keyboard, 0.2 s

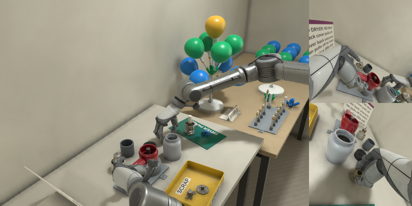R 29 705 1019, 0 100 0, -92 0 -40, 29, tips 15 27 134, 26 72 135, 7 73 135, -11 45 62. L -86 584 706, 27 34 90, 96 0 -29, 54, tips 11 -3 134, 16 -99 135, 7 -47 80, -11 -44 71. Base. Camera 735, -2 46 89, 100 4 0

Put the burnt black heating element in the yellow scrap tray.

R> r1 z2 ring 0 -1 3
